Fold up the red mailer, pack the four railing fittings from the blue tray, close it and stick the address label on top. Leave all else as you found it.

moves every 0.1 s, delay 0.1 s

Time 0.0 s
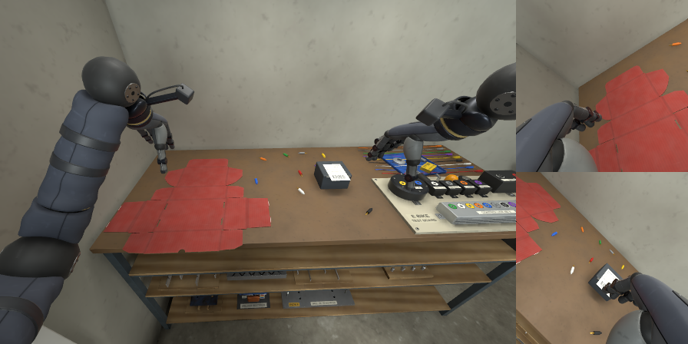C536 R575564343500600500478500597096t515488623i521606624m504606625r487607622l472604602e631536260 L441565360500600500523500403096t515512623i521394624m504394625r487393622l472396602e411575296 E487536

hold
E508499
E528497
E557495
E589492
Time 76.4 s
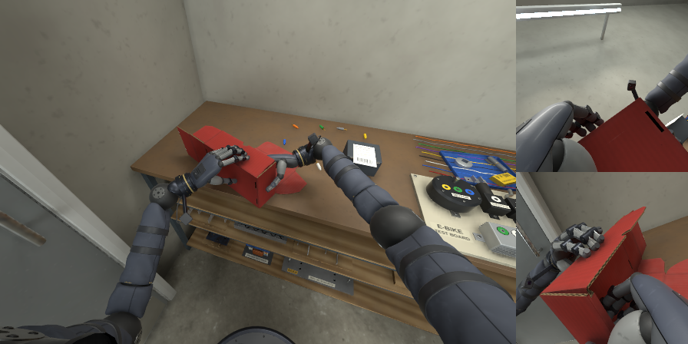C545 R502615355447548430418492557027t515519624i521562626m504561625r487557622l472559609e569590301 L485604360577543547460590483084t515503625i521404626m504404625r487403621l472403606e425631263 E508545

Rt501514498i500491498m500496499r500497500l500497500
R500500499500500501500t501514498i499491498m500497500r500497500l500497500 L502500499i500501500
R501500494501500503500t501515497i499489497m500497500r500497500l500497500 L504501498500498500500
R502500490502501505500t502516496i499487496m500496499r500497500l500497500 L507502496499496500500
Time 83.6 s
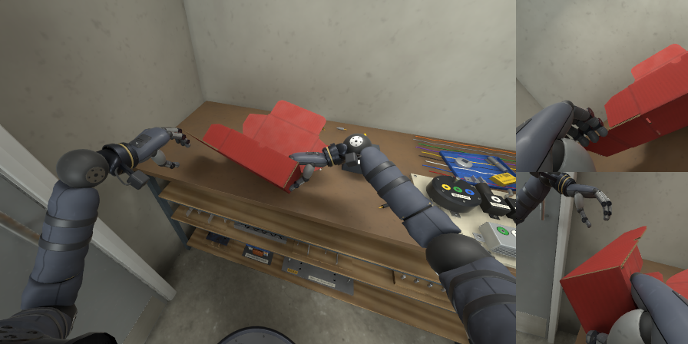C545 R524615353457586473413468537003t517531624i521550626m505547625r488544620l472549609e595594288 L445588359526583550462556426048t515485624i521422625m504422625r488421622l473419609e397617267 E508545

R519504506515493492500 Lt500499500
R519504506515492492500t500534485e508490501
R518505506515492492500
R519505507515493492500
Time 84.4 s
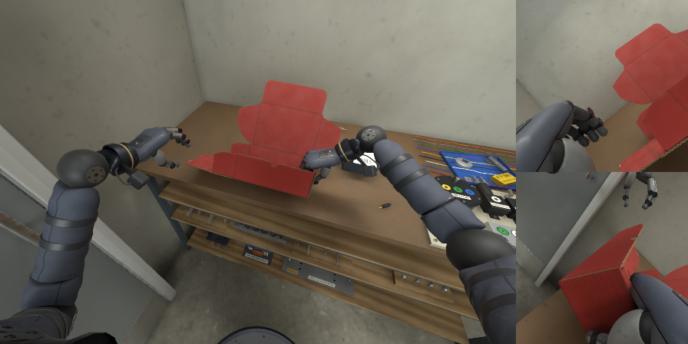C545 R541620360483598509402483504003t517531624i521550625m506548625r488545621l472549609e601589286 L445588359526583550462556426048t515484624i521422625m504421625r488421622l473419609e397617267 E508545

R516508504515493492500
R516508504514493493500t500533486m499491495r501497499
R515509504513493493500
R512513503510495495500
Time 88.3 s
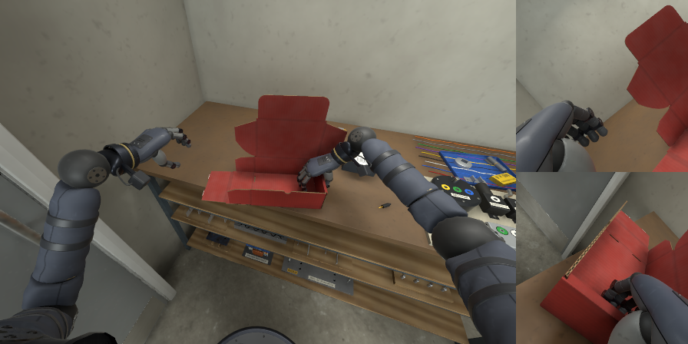C544 R549631364504600500400503504049t515514624i521578625m504579625r487580622l473582609e595587292 L445589360526583550462556426048t515484624i521422625m504421625r488421622l473419609e397617268 E508545

L521531526497503502500
Ri500504501 L527538532497504502500
L527539532496504502500
L526538532496504502500
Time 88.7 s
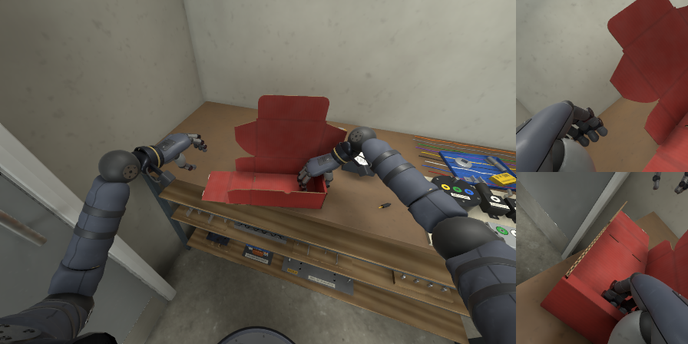C544 R549631364503600500400503504049t515514624i521578626m504580625r487580622l473582609e595587292 L455603371526586544457551426048t515484624i521422625m504421625r488421622l473419609e404619274 E508545

Ri500504500 L527539532497504502500
Ri499505500 L526540532498502502500
L525539530499501501500e527506514
L529532522
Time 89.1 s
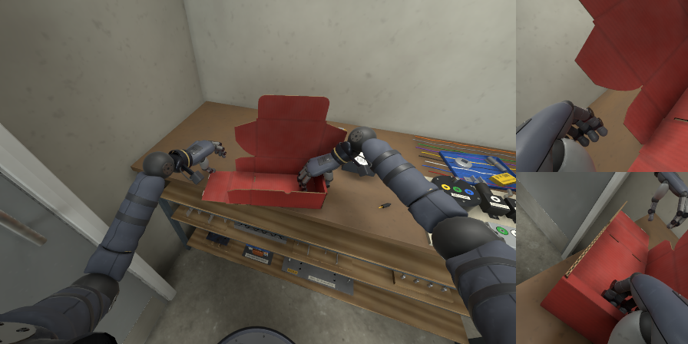C544 R549631364503600500400503504050t515514624i521578625m504580625r487580622l473582609e595587292 L466620384525588540452547426048t515484624i521422625m504421625r488421622l473419609e414621281 E508545

R501508500 L532524513
Ri500506500 L528514497
Rm499501500 L523506481500500500500
L518502469
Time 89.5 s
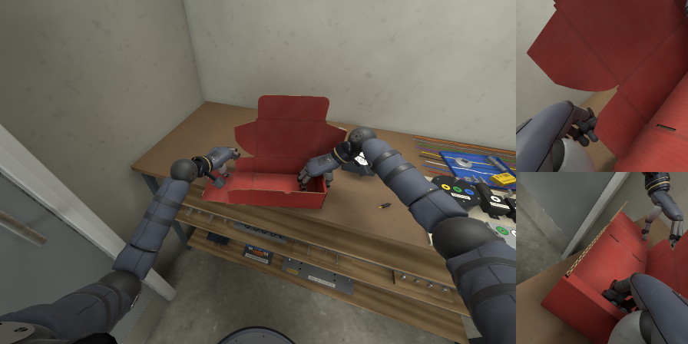C544 R549631364503600500400503504050t515514624i521579625m504580625r487580622l473582609e595587292 L478626383525588540452547426048t515484624i521422625m504421625r488421622l473419609e422624280 E508545

L517501464
L525501469
Rm500500501 L534501479
Ri500506501 L539500493
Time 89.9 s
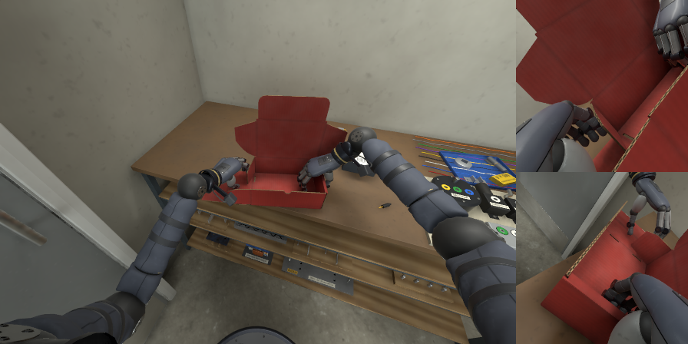C544 R549631364504600500400504504050t515514624i521579625m504580625r487580622l473582609e595587292 L489626370526588540453547426048t515484624i521422625m504421625r488421622l473419609e428629272 E508545

L538500506e519498515
L532500515e508492524
Ri500506501 L523501519e503490525
Ri500507501m500499501e501498500 L513501516e503492517
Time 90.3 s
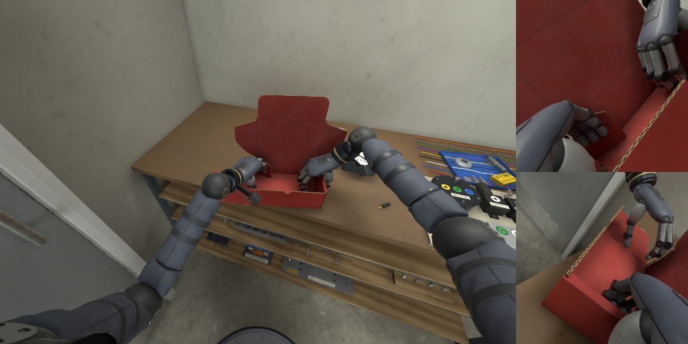C544 R549631364503600500400503504050t515514624i521579625m504580625r487580622l473582609e595587292 L502626374525588540452547426047t515484624i521422625m504422625r488421622l473419609e434627280 E508545

L505501510e502496509
Ri500507500 L500500503
L496499497499501501500t500504500i500495500m500496500r500494500l500496500
L484493488497502502500t500508500i500492500m500490500r500490500l500495500
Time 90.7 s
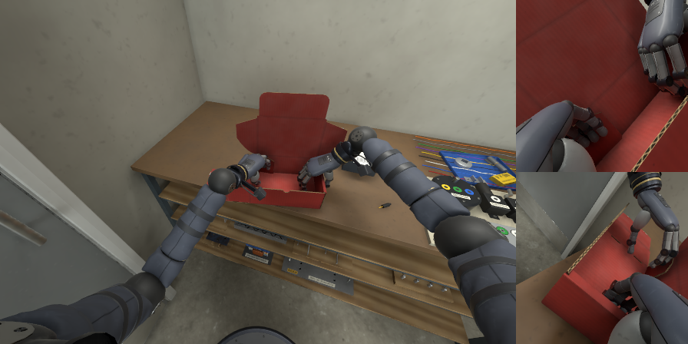C544 R549631364503600501400503504051t515514624i521580626m504580626r487580622l473582609e595586292 L503626375525588539452547426049t515485624i521421625m504421625r487420622l473418609e433626282 E508545

L473486478494503503500m500489500
Ri500505500m500498500 L468477474493505504500i500496500m500491500r500496500
Ri500504500 L467470475494506505500m500497500l500498500
L467466476494506505500m500502500
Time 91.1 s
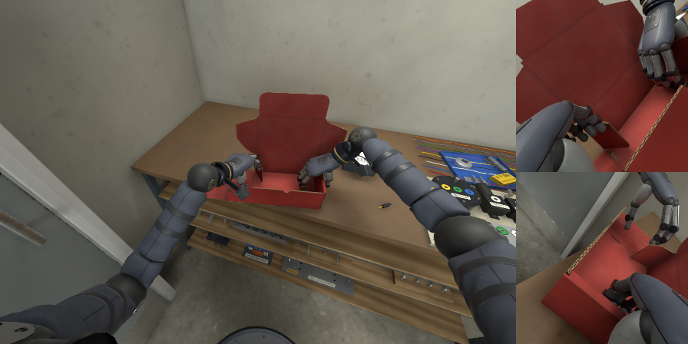C544 R549631364503600501400503504051t515514624i521581625m504580625r487580622l473582609e596586292 L490617365522592531445538426065t515492624i521414625m504410625r487413622l472413609e421623282 E508545

Rm501498500 L468468474494507505500l500498500
Ri500503500 L470481467495508504500m500503500
L472496460495508503500
Ri501503500 L474508458496508503500
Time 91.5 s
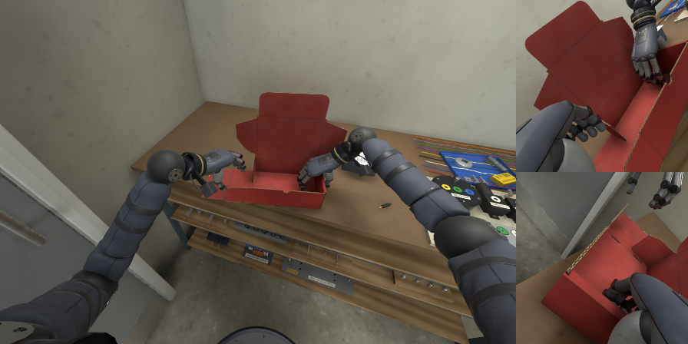C544 R549631364503600500400503504051t515514624i521581625m504579625r487580622l473582609e596586292 L477609350520596522435530430064t515492624i521414625m504413625r487413622l472411609e406618279 E508545

L479515461497507502500e473499463
Ri501502500 L490526473498505501500e486505464
Ri500502501 L501534487
L505531506499501501500
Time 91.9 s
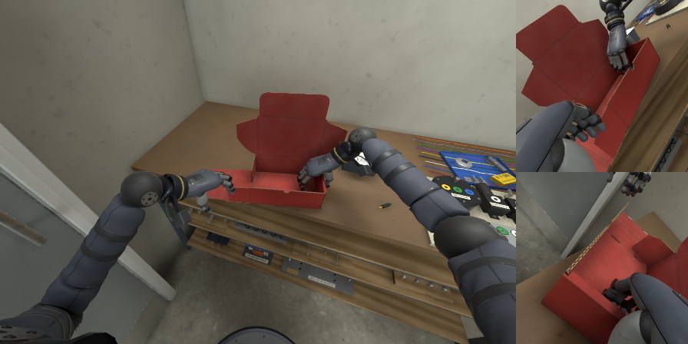C544 R549631364503600501400503504050t515514624i521580625m504579625r487580622l473582609e596586292 L472619338519596518430527434064t515492624i521414625m504414625r487413622l472411609e399619265 E508545

L506521521
L512510532
Ri501501500m499501500 L519504535
L529501528
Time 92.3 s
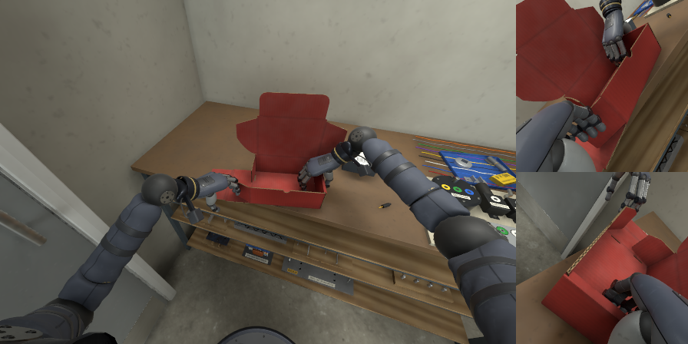C544 R549631364503600500400503504050t515514624i521580625m504578625r487580622l473582609e596586292 L477624349519597518429526434063t515492624i521414625m504415625r488413622l472411609e405620273 E508545

L538500517
Ri501500501m500502500 L540500502m500499500
L537500489e527510502
L529500481i500497500
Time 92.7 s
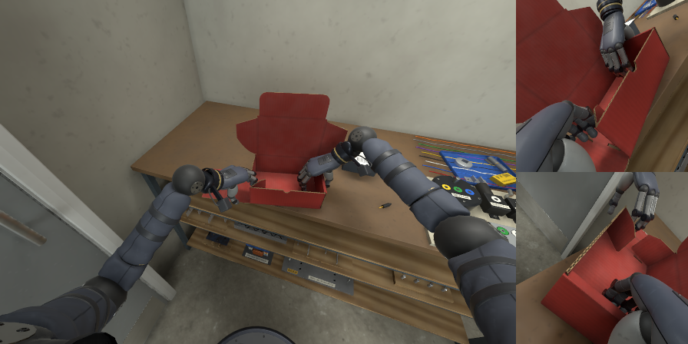C544 R549631364503600500400503504051t515514624i521580626m504579625r487580622l473582609e596586292 L493624351519597518429526434063t515492624i521415625m504414625r488413622l472411609e417623279 E508545

L520500479
L511501485
L505501492i501500500
Ri500500501 L502501497i501501500
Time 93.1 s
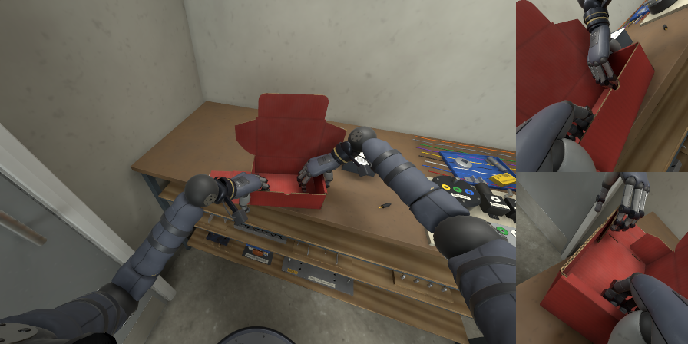C544 R549631364503600500400503504050t515514624i522580626m504580625r487580622l473582609e596586292 L498624345519597518430526434065t515492624i520412625m504414625r488413622l472411609e421626277 E508545

hold
Ri499500500 Li502502500
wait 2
R502509500 L486491512503500497500i501502501
R502511500i499500500 L472480521506499494500
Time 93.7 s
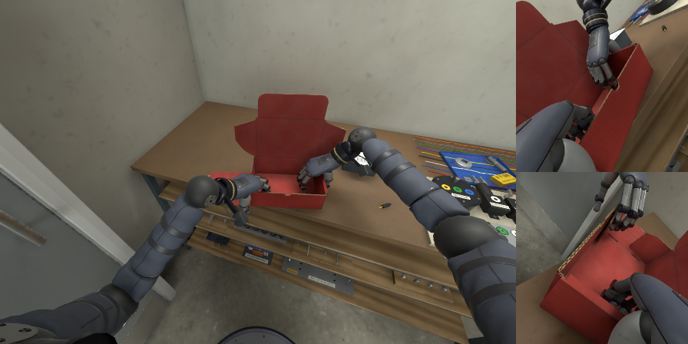C544 R549631364503600500400503504050t515514624i522579626m504580625r487580622l473582609e595586292 L498624345520596518430527434064t515492624i521413625m504414625r488413622l472411609e419625276 E508545

R502512500 L463471516508499492500
R502513500 L461470504509500491500
L457485498509501490500i499500500e463495465
R503513500m500500501 L453503497509502490500i499499499e462494452
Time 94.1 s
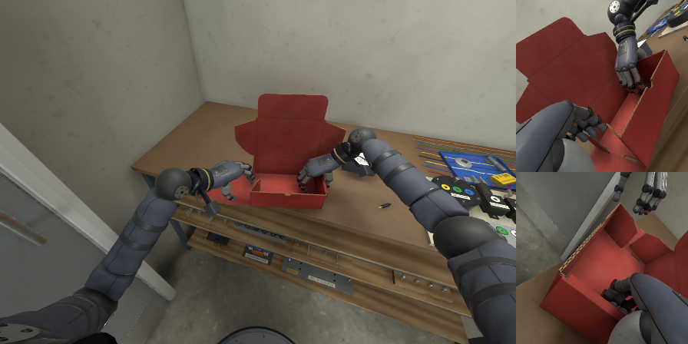C544 R549631364502600500400502504050t515514624i521579625m504579625r487580622l473582609e595586293 L483612350531590530435543438063t515492624i522415626m504414625r488413622l472411609e405622269 E508545

L450516498510502490500e462489446
L449522499510502489500e466485448
L450527500509503489500e479489456
Ri499501501m500501501 L452531503509503490500e501502466
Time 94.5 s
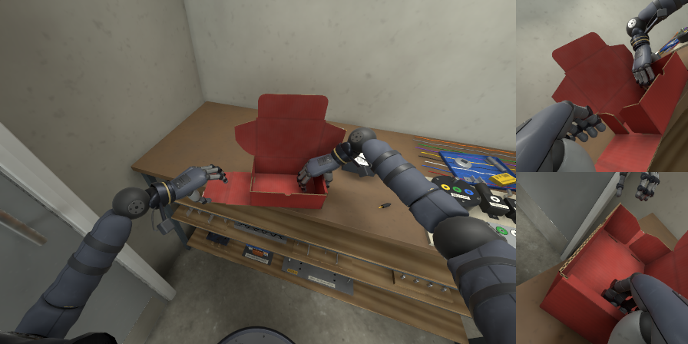C544 R549631364502600500400502504049t515514624i521579625m504579625r487580622l473582609e596586293 L462618349546579541441562448064t515492624i521414625m504414625r488413622l472411609e392617248 E508545

L458537507509503490500e522517480
L465542509508504490500e533523495
L474545508507505491500e532520507
L483545508506505493500e526514515
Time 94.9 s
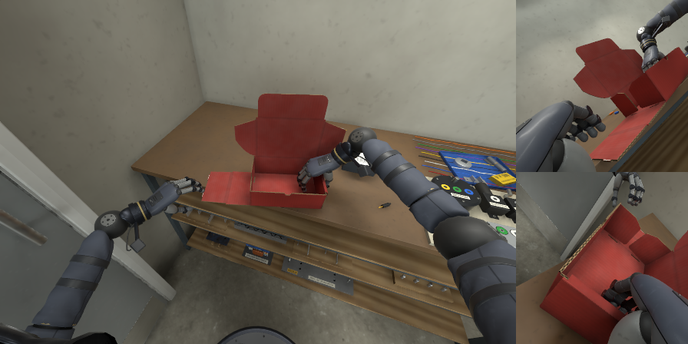C544 R549631364502600501400502504050t515514624i521579625m504579625r487580622l473582609e596586293 L444633351559565547449576459064t515492624i521414625m504414625r488413622l472411609e403625244 E508545

Rm501502500 L493542507505504495500e519510517
Ri499502500 L502535506503503497500
L515520504501503499500
Rm500501501 L524504503500503500500
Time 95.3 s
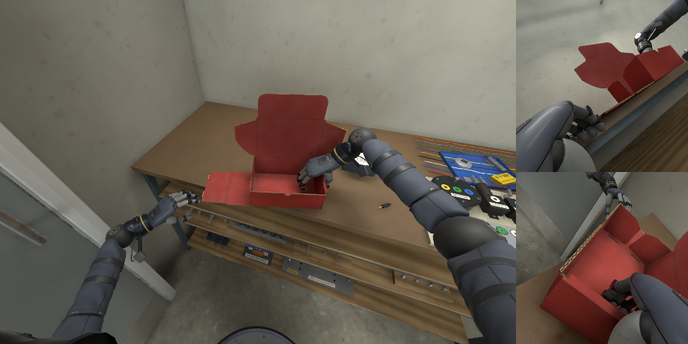C544 R549631364502600500400502504050t515514624i521579625m504580625r487580622l473582609e596586293 L442649353567557548454582467064t515492624i521414625m504414625r488413622l472411609e410628250 E508545

Ri499502501 L524489503499504501500
L518478503498505502500
L511466503498505503500
L506462503498505504500
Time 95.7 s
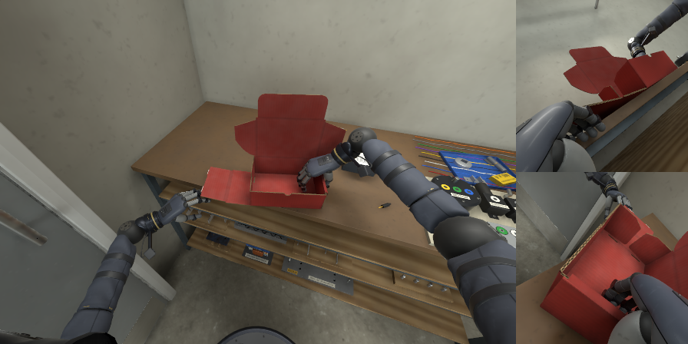C544 R549631364502600501400502504050t515514624i521579625m504579625r487580622l473582609e596586293 L451642354569559543450581469064t515492624i521414625m504414625r488413622l472411609e408627251 E508545

L503475502498503503500
L502491502
Rm499501501
hold
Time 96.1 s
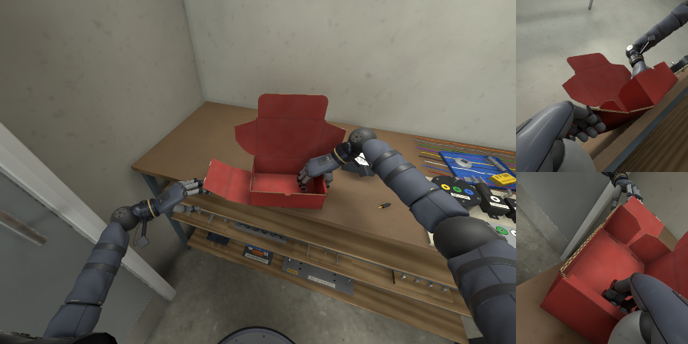C544 R549631364502600501400502504050t515514624i521579625m504579625r487580622l473582609e596586293 L452633354568562539446579470064t515492624i521414625m504414625r488413622l472411609e405625253 E508545

Lm500499500
hold
L500502503
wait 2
Ri500503501 L501501503
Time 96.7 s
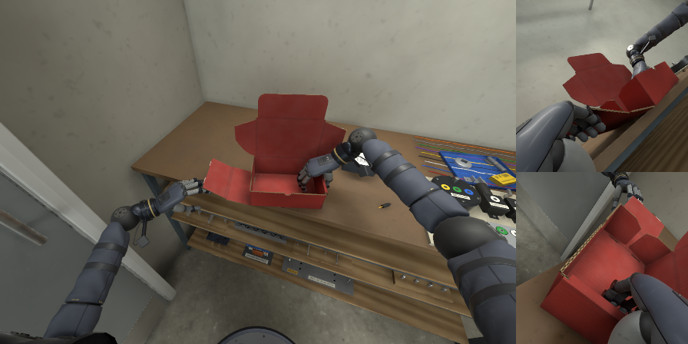C544 R549631364502600500400502504050t515514624i521579625m504579625r487580622l473582609e596586293 L452634354568561539447579470064t515492624i521414625m504414625r488413622l472411609e405625253 E508545

Lm500499500
hold
L505494502499503501500
L513481502498506503500
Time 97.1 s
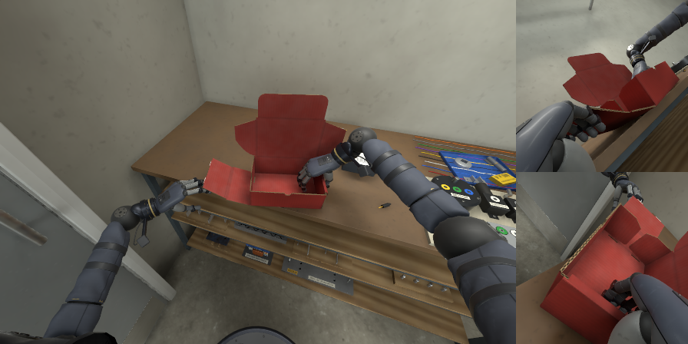C544 R549631364502600501400502504050t515514624i521579626m504580625r487580622l473582609e596586293 L453632354569562538446579470064t515492624i521414625m504414625r488413622l472411609e405625254 E508545

L521473504498509505500m501499499e484488519
L526474505497510506500
L528478507497510505500
L530482507498510504500m500499500
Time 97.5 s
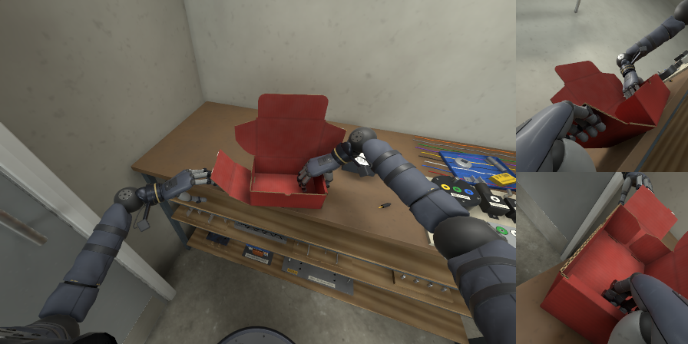C544 R549631364502600500400502504050t515514624i521579626m504580626r487580622l473582609e596586293 L463621355569568526437574476064t515492624i521414625m505413624r488413622l472411609e400620264 E508545

L531487508499510504500
Rm500501500 L532491508499510504500m500499501
Ri500504500 L525494507499507503500
L512498505
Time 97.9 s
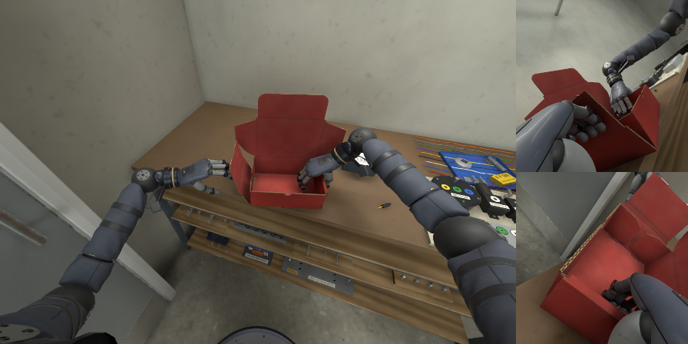C544 R549631364502600500400502504050t515514624i521579626m504580625r487580622l473582609e596586293 L475617357568572516430570484064t515492624i521414625m505412625r488413622l472411609e403618276 E508545

L503501503m499501500
hold
Rm500500501 Li500499501
Rm500500501
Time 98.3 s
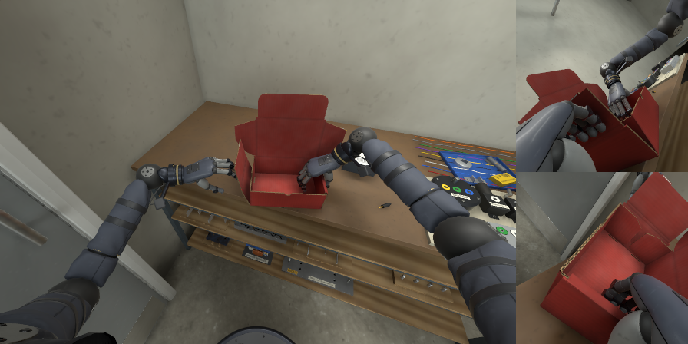C544 R549631364502600500400502504050t515514624i521580625m504580625r487580622l473582609e596586293 L476616357568572516430570484064t515492624i521414625m504413625r488413622l472411609e403618276 E508545

L509500504499503501500
Rm500499501 L523498508499507503500i501498500
Ri500503501 L533497510499510505500
L535497510499510506500
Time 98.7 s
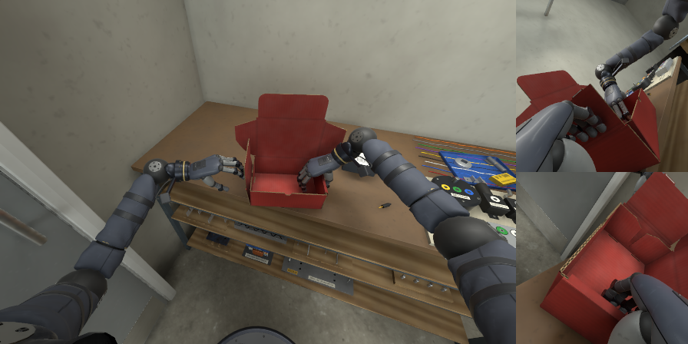C544 R549631364502600501400502504050t515514624i521579625m504579625r487580622l473582609e596586293 L484615359566574509426567490063t515492624i521415626m504413625r488413622l472411609e408616284 E508545

L532497508499508507500t500497500i500498500m500501500r500503500l500503500
Ri499504501 L531500507499507508500t501487500i499500500m500505500
Ri499506501m500502501 L530501505499506508500t501480498i499504499m501507499
L526501504500505508500m500506499
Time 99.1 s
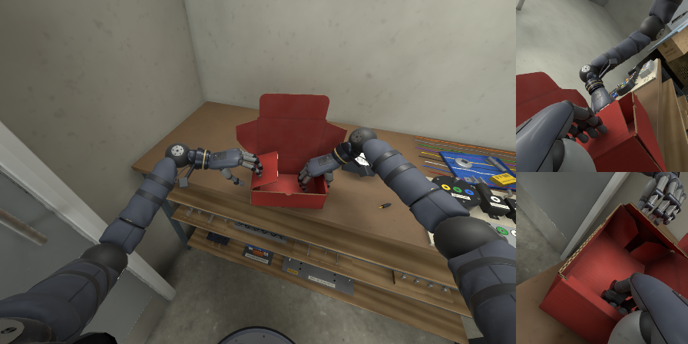C544 R549631364502600501400502504049t515514624i521578626m504578625r487580622l473582609e595586293 L495614360559581501419559498047t516481624i521420625m504418625r488416622l472414609e415612296 E508545

L518502504500503506500t499509500i500496500m500499500
Ri500506500m500502500 L510502503t499512501i501492501
Lt498510501i501491501
L503503502500500500500t499505500i500496500
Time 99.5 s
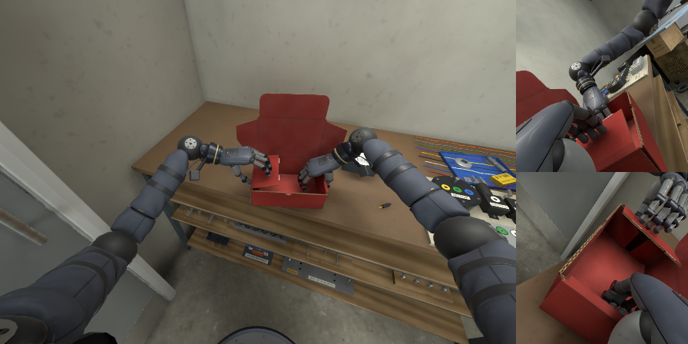C544 R549631364502600501400502504049t515514624i521579625m504579625r487580622l473582609e596586293 L500614361555584500416555501061t515492625i521416626m504417625r488416622l472414609e418610299 E508545

Ri500506501m500502501 Li500501500
Ri500506501 Lt500495500i500503500m500501501r500505500l500505500
Lt501491500i500504500m500502500
L501502502500500502500
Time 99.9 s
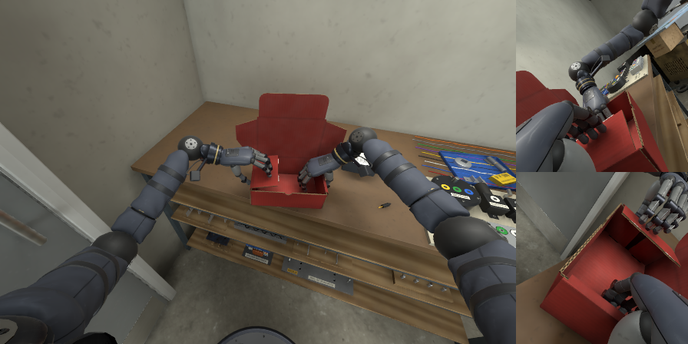C544 R549631364502600501400502504050t515514624i521579625m504579625r487580622l473582609e596586293 L500614361555584500416555501060t515492625i521417626m504417625r488419622l472418609e418610299 E508545

L503504503501502508500t501492500i500502500r500502500l500502500
Ri500507501 L505505503502503515500t501492500i500502500m500503500r500502500
L506506503502503518500
L506507504503503518500
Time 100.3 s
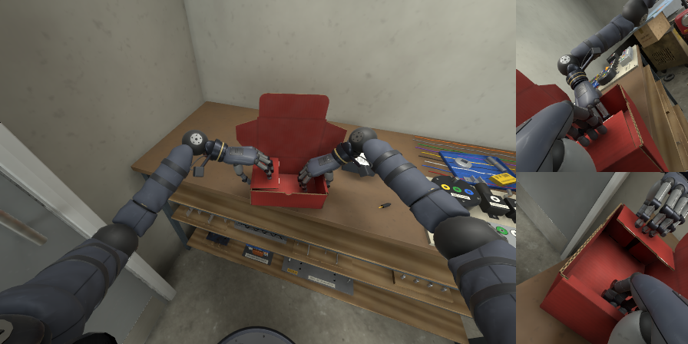C544 R549631364502600501400502504049t515514624i521578625m504579625r487580622l473582609e596586293 L500615361539592501408539505056t516489625i521419626m504419625r488422622l472420609e418605304 E508545

L505509505504503518500t499492499i500502500m500502500r500502500l500502500
Ri500508501 L504511505505503518500
Rm500503501 L503514505506503517500
L503516506507504515500
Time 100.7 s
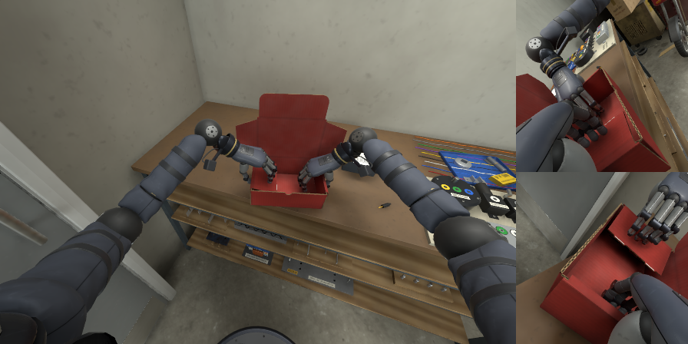C544 R549631364503600501400503504050t515514624i521579626m504579625r487580622l473582609e596586293 L501619362514599507402513511051t517486624i521420625m504421625r488424622l472422609e421599310 E508545

L501519507508504512500
Ri501508500 L500520507508504509500t499493500i500504500m500503500r500501500
L498519506508504505500t500492500i500505500m500504500r500503500l500503500
L497517506507503502500t500491499i500506499m500504500r500504500
